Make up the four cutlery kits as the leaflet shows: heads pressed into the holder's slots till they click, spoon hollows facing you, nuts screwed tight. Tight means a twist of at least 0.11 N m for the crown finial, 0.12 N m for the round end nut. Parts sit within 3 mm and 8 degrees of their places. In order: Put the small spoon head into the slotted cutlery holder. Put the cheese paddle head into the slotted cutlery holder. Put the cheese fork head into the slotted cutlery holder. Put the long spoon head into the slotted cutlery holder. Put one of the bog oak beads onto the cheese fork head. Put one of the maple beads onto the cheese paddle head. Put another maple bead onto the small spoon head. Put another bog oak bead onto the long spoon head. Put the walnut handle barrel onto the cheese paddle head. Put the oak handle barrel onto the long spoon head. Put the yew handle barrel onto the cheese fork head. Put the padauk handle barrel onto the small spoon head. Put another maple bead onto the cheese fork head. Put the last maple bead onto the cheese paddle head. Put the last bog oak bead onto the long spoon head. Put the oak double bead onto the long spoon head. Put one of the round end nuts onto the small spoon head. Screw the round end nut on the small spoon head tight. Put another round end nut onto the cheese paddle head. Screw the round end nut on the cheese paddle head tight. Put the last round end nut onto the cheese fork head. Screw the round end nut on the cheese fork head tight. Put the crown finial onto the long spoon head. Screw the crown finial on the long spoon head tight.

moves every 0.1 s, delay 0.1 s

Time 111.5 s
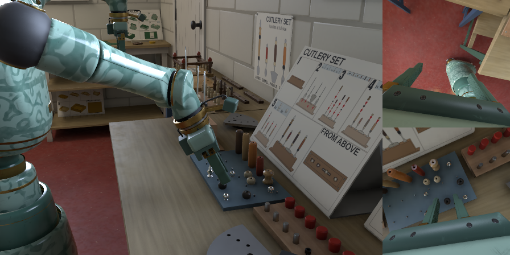C519 R516588433547588504506501400033e437509390 L434551606500600500523500403110e373485645

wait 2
R500503500500499500500
R500507500
R500509501
R500508500
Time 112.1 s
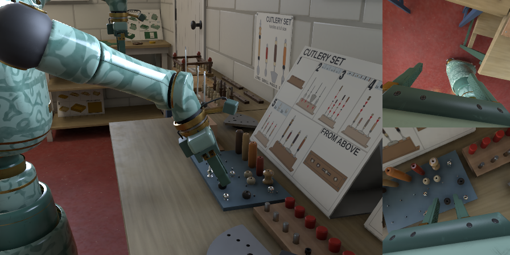C519 R516589433547588504507501400033e437509390 L434551606500600500523500403110e374485645

R500506499
R500505500
hold
hold
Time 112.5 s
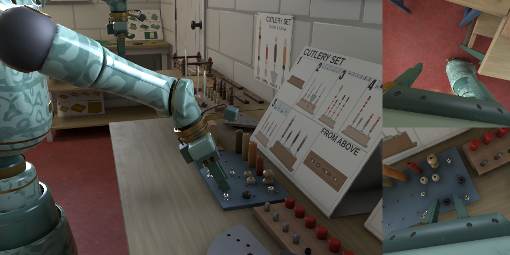C519 R516592433547588504507501400033e438511391 L434551606500600500523500403110e374485645

hold
R500499500499500500467
hold
R500500500
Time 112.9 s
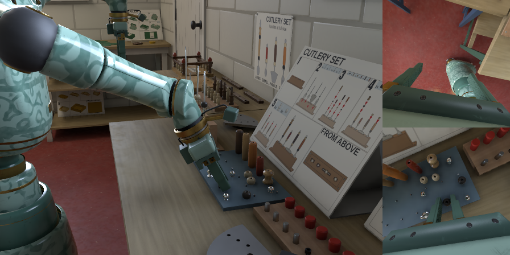C519 R516593433547588504507500400018e438511391 L434551606500600500523500403110e374485645

hold
R499496500
R499489500
R498481504e498491497
R495476512500499500500e499489498
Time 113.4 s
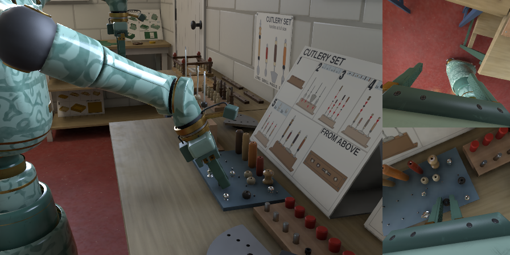C519 R516590433547588504507500400017e438510390 L434551606500600500523500403110e374485645

R492473524
R489474536500498500500
R488476544
R487477548500498501500
